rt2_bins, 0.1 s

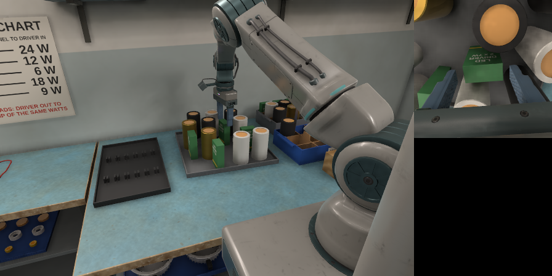R 681 24 110, -1 -1 -100, 99 12 -1, 70. Base. Camera -161 332 486, 86 -24 -45, -28 -96 -3

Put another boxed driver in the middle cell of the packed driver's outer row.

0 128 128 122 128 128 128 93 128 128 128
